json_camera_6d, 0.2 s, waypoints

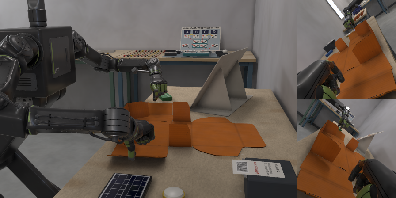R -31 151 944, 15 81 57, 30 -59 75, 28, tips 16 17 107, 16 77 108, 7 44 74, -10 40 66, -21 39 59. L 35 11 1476, 6 99 -12, -9 13 99, 28, tips 16 -17 106, 16 -76 108, 7 -43 74, -9 -40 66, -21 -39 60. Base. Camera 434, -2 -97 -25
{"right": {"position": [-0.031, 0.151, 0.944], "rotation": [-0.943, -0.055, 0.328, 0.295, -0.590, 0.751], "gripper": 0.028, "thumb": [0.016, 0.017, 0.107], "index": [0.016, 0.077, 0.108], "middle": [0.007, 0.044, 0.074], "ring": [-0.010, 0.040, 0.066], "little": [-0.021, 0.039, 0.059]}, "left": {"position": [0.035, 0.011, 1.476], "rotation": [-0.994, 0.051, -0.098, -0.091, 0.129, 0.987], "gripper": 0.028, "thumb": [0.016, -0.017, 0.106], "index": [0.016, -0.076, 0.108], "middle": [0.007, -0.043, 0.074], "ring": [-0.009, -0.040, 0.066], "little": [-0.021, -0.039, 0.060]}, "base": [0.000, 0.000, 0.000]}

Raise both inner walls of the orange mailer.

{"right": {"position": [-0.029, 0.176, 0.951], "rotation": [-0.948, -0.053, 0.314, 0.298, -0.493, 0.817], "gripper": 0.028, "thumb": [0.016, 0.017, 0.107], "index": [0.016, 0.077, 0.108], "middle": [0.007, 0.044, 0.074], "ring": [-0.010, 0.040, 0.066], "little": [-0.021, 0.040, 0.060]}, "left": {"position": [0.036, 0.036, 1.482], "rotation": [-0.994, 0.053, -0.094, -0.093, 0.019, 0.996], "gripper": 0.028, "thumb": [0.017, -0.016, 0.107], "index": [0.016, -0.076, 0.108], "middle": [0.007, -0.043, 0.074], "ring": [-0.009, -0.040, 0.066], "little": [-0.021, -0.039, 0.060]}, "base": [0.000, 0.000, 0.000]}
